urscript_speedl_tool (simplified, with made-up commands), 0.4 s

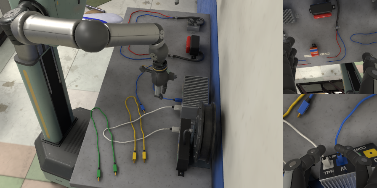R 97 967 904, 11 99 -1, 40 -4 91, 16, tips 0 -18 144, 23 103 129, 0 17 146, -23 104 128. L 188 707 1291, 0 100 0, -35 0 -94, 126, tips 0 76 145, 23 -74 147, 0 -74 147, -23 -74 147. Base. Camera 1899, 1 73 68, 100 -1 0

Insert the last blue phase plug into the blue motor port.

right: speedl(in_tool([0.133, -0.067, 0.003, 0.21, -0.01, 1.20]), a=5)
right: rq_move(215)
right: set_thumb([0.000, -0.003, 0.003])
right: set_index([0.000, 0.000, 0.000])
right: set_middle([0.000, 0.000, 0.000])
right: set_ring([0.000, -0.005, 0.005])
left: speedl(in_tool([0.001, 0.000, 0.000, 0.00, 0.00, 0.00]), a=5)
left: rq_move(0)
left: set_thumb([0.000, 0.000, 0.000])
left: set_index([0.000, 0.000, 0.000])
left: set_middle([0.000, 0.000, 0.000])
left: set_ring([0.000, 0.000, 0.000])
set_base([0.000, 0.000, 0.000])
